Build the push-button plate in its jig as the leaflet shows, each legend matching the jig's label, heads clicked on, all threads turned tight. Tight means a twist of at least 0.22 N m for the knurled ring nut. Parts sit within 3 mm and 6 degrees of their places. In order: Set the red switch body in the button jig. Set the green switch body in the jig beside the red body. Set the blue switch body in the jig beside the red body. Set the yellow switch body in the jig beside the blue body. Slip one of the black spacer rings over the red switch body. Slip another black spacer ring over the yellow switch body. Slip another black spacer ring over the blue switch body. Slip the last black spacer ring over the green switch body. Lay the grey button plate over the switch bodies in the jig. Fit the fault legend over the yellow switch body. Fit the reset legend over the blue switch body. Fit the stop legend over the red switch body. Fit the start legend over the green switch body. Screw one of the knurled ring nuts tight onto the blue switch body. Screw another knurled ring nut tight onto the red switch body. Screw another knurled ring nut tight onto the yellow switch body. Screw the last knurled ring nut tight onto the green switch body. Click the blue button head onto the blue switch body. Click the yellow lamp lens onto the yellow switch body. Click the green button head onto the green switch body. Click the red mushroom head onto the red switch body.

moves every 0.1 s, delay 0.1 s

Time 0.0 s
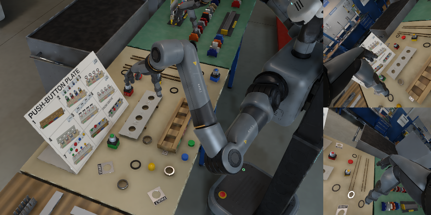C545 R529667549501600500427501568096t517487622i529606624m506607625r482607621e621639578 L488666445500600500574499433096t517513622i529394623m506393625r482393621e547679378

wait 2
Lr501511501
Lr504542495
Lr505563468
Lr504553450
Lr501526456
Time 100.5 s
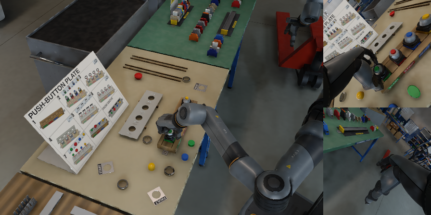C545 R669706585500600500513500599096t517487622i529606623m506607625r482607621e749644531 L508728442500600499581499441022t517480608i526429609m506455564r487458557e576680351

L500507500
L500506501
L500505500
L500503500
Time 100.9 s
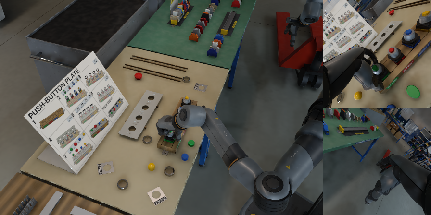C545 R669706585500600500513500599096t517487622i529606623m506607625r482607621e749644531 L508730442500600499581499441022t517480608i526429609m506455564r487458557e576681351

hold
hold
Lt501496499i500505499r500499500
L499501500t501499500i500502500
L499500500t500501500i500499500r500501500
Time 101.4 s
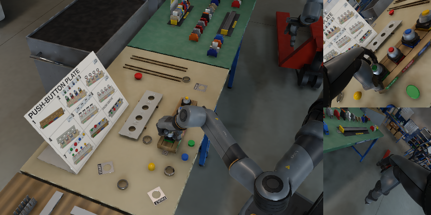C545 R669706585500600500513500599096t517487622i529606623m506607625r482607621e749644531 L508731442500600499581499441022t517480608i526429609m506455564r486458557e576681351

L500499500r500501500
L500498500t499502500i500497500
L500495500t500504500i501495500m500500502r500500502
L500487500t500509505i501490505m500501505r500501505
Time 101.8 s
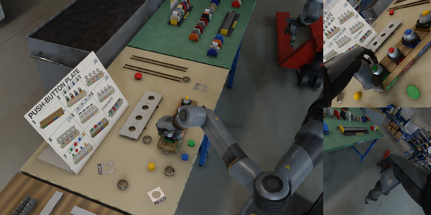C545 R669706585500600500513500599096t517487622i529606623m506607625r482607621e749644531 L508730442500600499581499441023t517481608i526428609m506455564r487458557e576681351

L499480502t500512512i501486513m500500506r500501505e497489502
L492473510500497500500t500516515i501484515m500500506r500501506e489485510
L484468520501494500500t500518510i501487510m500500506r500501505e481488519
L477478529501493500500t501515504i501490504r500500504e474514532
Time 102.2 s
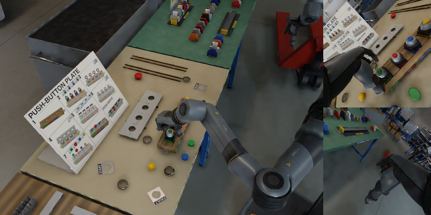C545 R669706585500600500513500599096t517487622i529606623m506607625r482607621e749643532 L507722444500600499582499443044t516494620i527412622m506456570r487459562e574677353

L473490534500493501500i501492500e473538542
L471497540500493501500m500500501r500500501e473535550
L468500545500493500500t500501500m500500501r500500501e475525557
L464501550500492501500i500499500e477516564
